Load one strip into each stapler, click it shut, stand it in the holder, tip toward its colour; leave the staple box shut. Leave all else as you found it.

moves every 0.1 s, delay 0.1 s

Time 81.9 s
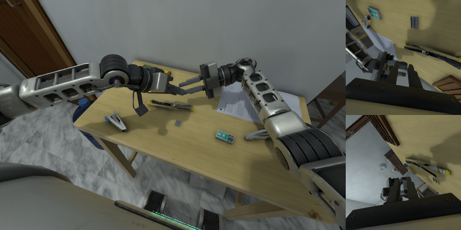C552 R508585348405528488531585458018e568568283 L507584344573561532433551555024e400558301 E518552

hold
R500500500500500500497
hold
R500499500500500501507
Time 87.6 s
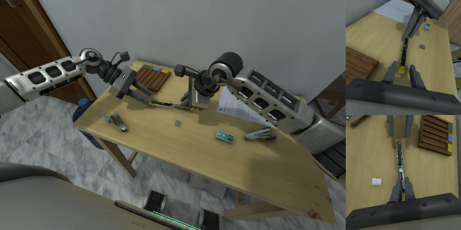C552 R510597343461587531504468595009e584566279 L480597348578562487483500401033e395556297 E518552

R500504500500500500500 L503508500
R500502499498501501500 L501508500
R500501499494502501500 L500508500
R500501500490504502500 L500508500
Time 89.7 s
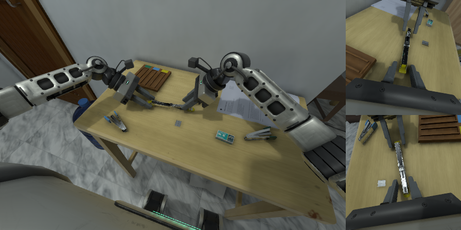C552 R512599343442581510516500599033e581568278 L481603348578562487483500401033e397559297 E518552

R516505497504501527500
R513511499504501522500
R507512500502501511500
R502508500501500504500
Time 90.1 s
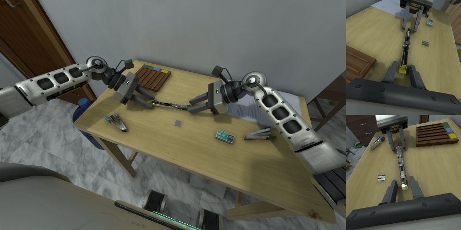C552 R517601342421559514517500599033e587577268 L481603348578562487483500401033e397559297 E518552

R501503500
hold
hold
R500500500500500500481 L500500500500500499484
hold
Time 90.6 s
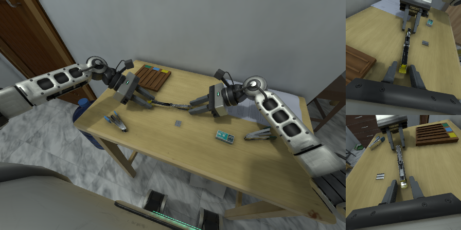C552 R518603342419557514517500599033e587579266 L481603348578562487483500401033e397559297 E518552

hold
L500500500500500500497
hold
R500500500499500500494
L500500500500500500496
L500500500500500500508
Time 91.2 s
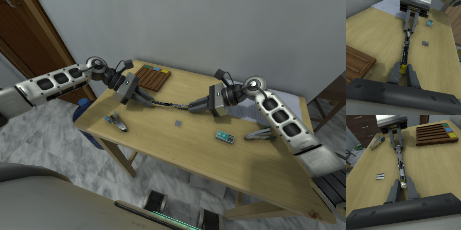C552 R518603342419557514517500599018e586578267 L481603348578561487483500401018e397559297 E518552

hold
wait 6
L500493500501500501509
L501486499
L504479499501500502500
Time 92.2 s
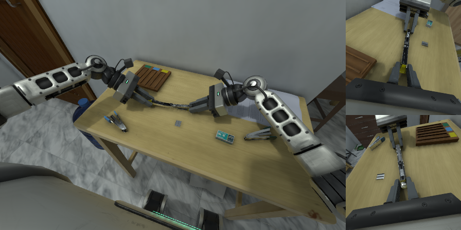C552 R518603342419557514517500599018e586578267 L481601348577562487484500401019e396558297 E518552

L509475498500500503500
R500500500 L515473498500500503500
L520475496501500503500
L526478495501501503500
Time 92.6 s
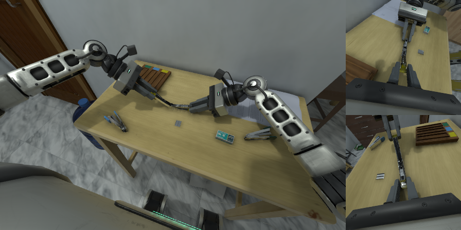C552 R518603342419558514517500599018e587578267 L486590347574566488484500401019e396555300 E518552

L530483495500501503500
L532490494500500503500
L534495494501500503500
L535502494501500503500
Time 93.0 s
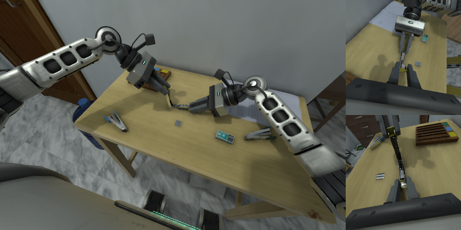C552 R518603342419558514517500599018e587578267 L499583345571570488483500401019e403555306 E518552

L534508494500500503500
L531513495500500503500
L527517495501500503500
L521518496501500503500
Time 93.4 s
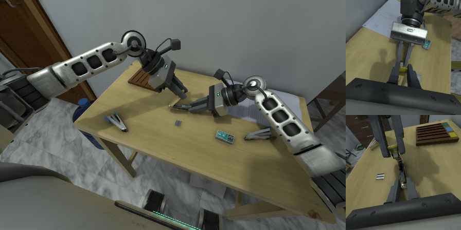C552 R518603342419557514517500599018e586578267 L513587342567573488483500401019e414558313 E518552

L515516497
L508509499
L503503499500500500500
hold
